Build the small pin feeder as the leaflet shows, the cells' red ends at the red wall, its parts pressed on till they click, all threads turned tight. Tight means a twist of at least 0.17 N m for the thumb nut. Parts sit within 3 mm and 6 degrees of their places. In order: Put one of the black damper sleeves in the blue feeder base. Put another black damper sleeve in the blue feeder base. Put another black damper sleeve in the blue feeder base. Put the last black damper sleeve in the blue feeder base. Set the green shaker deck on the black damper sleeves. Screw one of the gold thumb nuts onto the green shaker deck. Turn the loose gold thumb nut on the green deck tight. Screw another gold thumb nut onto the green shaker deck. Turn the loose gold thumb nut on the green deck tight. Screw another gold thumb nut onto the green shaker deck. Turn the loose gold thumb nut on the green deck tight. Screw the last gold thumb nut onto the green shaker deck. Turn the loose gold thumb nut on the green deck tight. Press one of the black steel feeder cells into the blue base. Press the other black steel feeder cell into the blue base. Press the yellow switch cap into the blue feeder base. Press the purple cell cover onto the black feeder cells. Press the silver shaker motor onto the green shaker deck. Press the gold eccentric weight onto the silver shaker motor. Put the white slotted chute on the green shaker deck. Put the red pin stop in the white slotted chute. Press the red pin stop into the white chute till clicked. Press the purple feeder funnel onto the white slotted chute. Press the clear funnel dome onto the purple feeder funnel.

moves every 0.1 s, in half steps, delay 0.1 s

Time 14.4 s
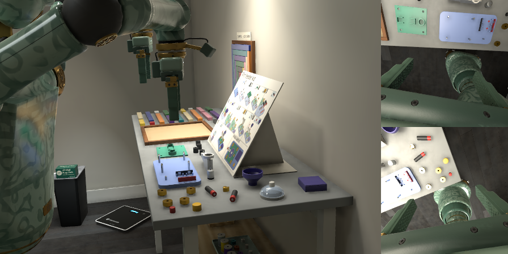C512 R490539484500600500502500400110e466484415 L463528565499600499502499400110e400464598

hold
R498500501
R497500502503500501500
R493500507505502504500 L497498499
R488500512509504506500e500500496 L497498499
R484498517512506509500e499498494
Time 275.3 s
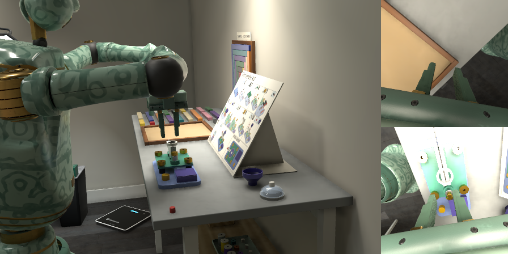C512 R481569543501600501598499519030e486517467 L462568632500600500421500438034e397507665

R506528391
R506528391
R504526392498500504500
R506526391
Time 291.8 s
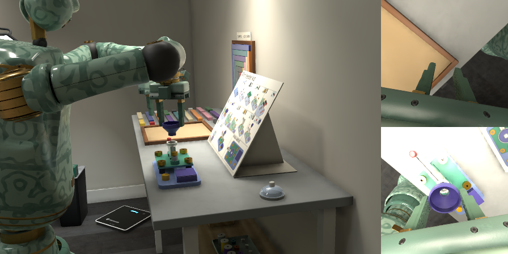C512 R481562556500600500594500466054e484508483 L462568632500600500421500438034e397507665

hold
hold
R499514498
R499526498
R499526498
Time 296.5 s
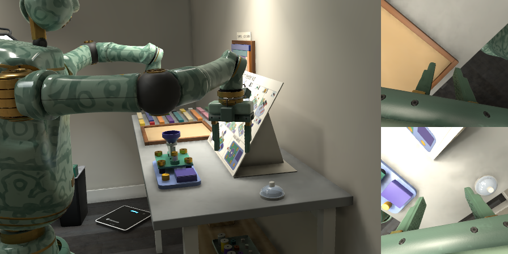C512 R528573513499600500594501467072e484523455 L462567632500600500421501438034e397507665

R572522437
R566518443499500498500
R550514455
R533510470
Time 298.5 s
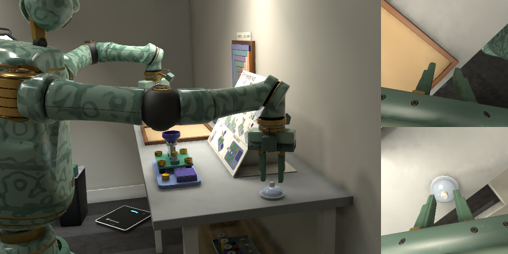C512 R548588498499600500594501467032e485531462 L462568632500600500421500438034e397507665

R499502498
hold
hold
R498498501500500500468
hold
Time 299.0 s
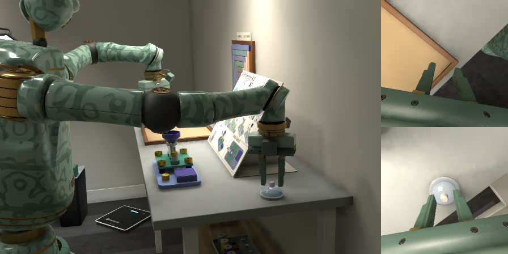C512 R548589498500600500594500467030e485532462 L462568632500600500421500438034e397507665

hold
hold
R499488498
R499470498
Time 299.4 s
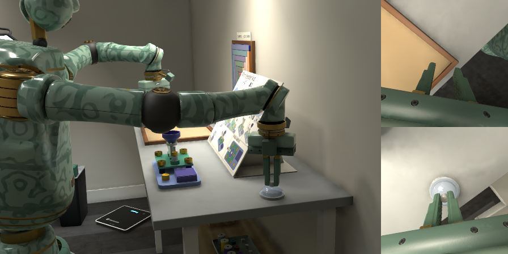C512 R548589498499600500594501467011e485531462 L462568632500600500421500438034e397507665

R491450508
R472434524
R451436542
R433450555
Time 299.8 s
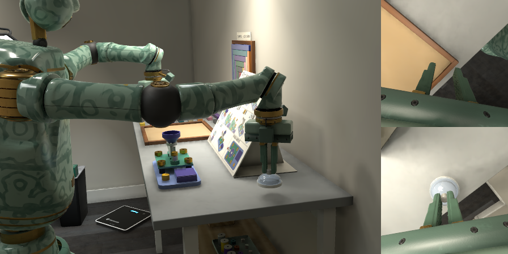C512 R544578501500600500594500467011e485526458 L462568632500600500421500438034e397507665

R423462566
R420468568
R418468569
R418466569501502502500
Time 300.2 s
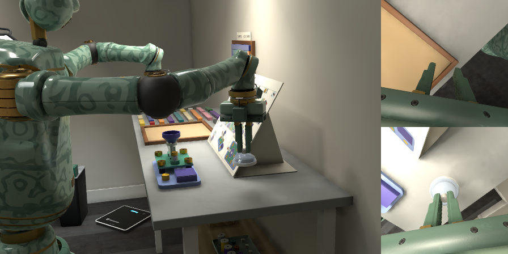C512 R528569515501600500594499467011e485521457 L462568632500600500421500438034e397507665

R418466569
R419466571
R419468571
R421466570
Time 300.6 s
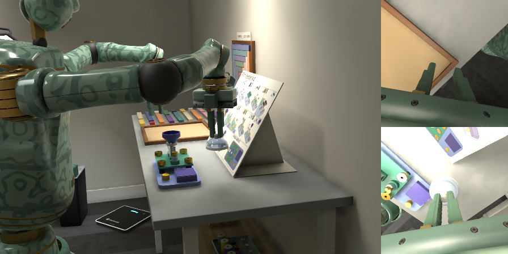C512 R510562530500600500594500466011e485514464 L462568632500600500421500438034e397507665

R420466568
R418466569
R421470567
R425476565
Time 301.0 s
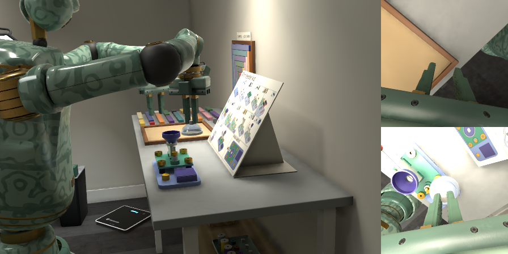C512 R493555545500600500594500466011e484505475 L462568632500600500421500438034e397507665

R437490555
R456508536
R475514520
hold
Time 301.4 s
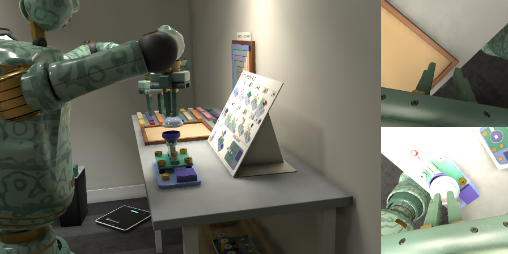C512 R481555556500600500594500466011e483503484 L462568632500600500421500438034e397507665

hold
hold
R499510498
R500520500
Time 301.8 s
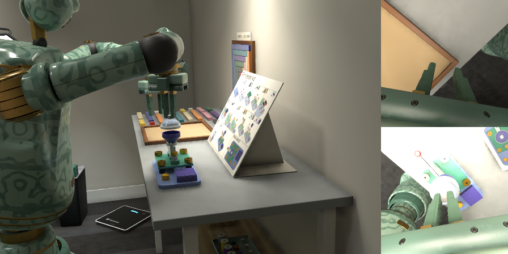C512 R481555556500600500594500466011e483504484 L462567632500600500421501438034e397507665

R500522500
R499518498
hold
R499504498
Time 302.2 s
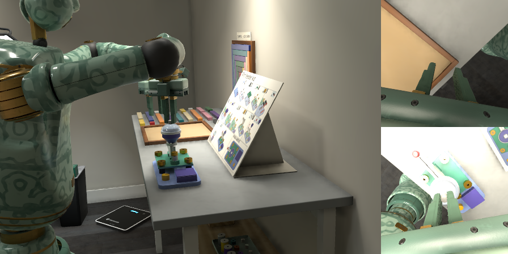C512 R481559556500600500594500466011e483506484 L462567632500600500421500438034e397507665

hold
hold
hold
R499496498
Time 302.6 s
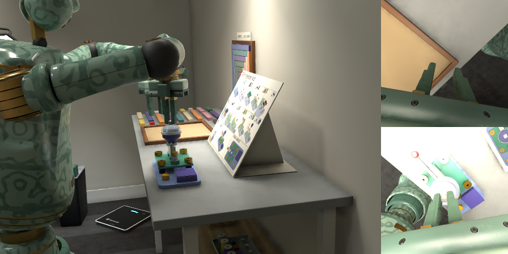C512 R481559556500600500594500466011e483506484 L462568632500600500421500438034e397507665

R500490500
hold
hold
hold
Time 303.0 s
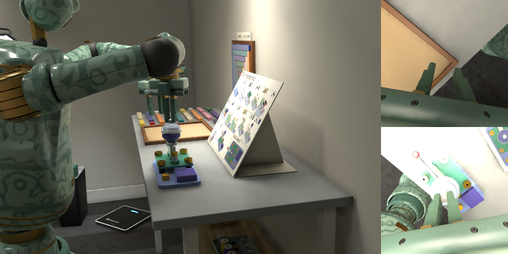C512 R481558556499600500594501466011e483506484 L462568632500600500421500438034e397507665

R498500497503500498500
R498504497506500499500
R499506498506500499500
R500504500
